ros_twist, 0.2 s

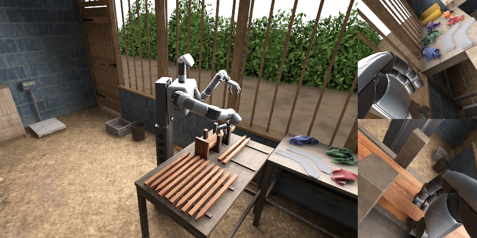R 413 -34 904, 1 0 -100, -92 39 -1, 19, tips 17 29 123, 25 65 124, 6 65 124, -14 64 121. L 478 377 1169, 19 -4 -98, -96 18 -20, 32, tips 17 -23 123, 26 -71 125, 6 -71 124, -15 -72 121. Base. Camera 460 -1590 1815, -24 87 -44, 96 27 0

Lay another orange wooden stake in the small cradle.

right_twist: {linear: {x: 0.000, y: 0.000, z: -0.005}, angular: {x: 0.00, y: 0.04, z: 0.00}}
right_gripper: {position: 0.005}
right_thumb: {thumb_x: -0.010, thumb_y: -0.123, thumb_z: 0.051}
right_index: {index_x: 0.007, index_y: 0.076, index_z: 0.028}
right_middle: {middle_x: 0.000, middle_y: 0.037, middle_z: 0.015}
right_ring: {ring_x: -0.005, ring_y: 0.027, ring_z: 0.007}
left_twist: {linear: {x: 0.000, y: 0.000, z: 0.000}, angular: {x: 0.00, y: 0.00, z: 0.00}}
left_gripper: {position: 0.032}
left_thumb: {thumb_x: 0.000, thumb_y: 0.000, thumb_z: 0.000}
left_index: {index_x: 0.000, index_y: 0.000, index_z: 0.000}
left_middle: {middle_x: 0.000, middle_y: 0.000, middle_z: 0.000}
left_ring: {ring_x: 0.000, ring_y: 0.000, ring_z: 0.000}
cmd_vel: {linear: {x: 0.000, y: 0.000}, angular: {z: 0.00}}
